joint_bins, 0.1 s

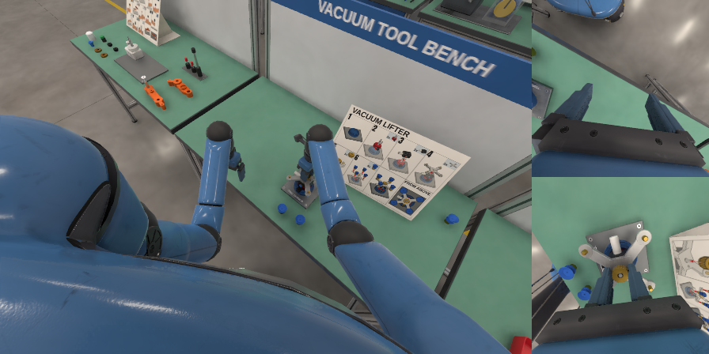R joints -29 36 60 0 -97 143, 575 59 112, 0 1 -100, 91 -41 0, 29. L joints 18 9 104 0 -113 -18, 460 336 120, 0 0 -100, 0 100 0, 94. Torso joints 741. Base. Camera 93 27 851, 47 20 -86, 39 -92 0

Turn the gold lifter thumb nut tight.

128 128 128 128 128 135 0 128 128 128 128 128 128 255 128 128 128 128
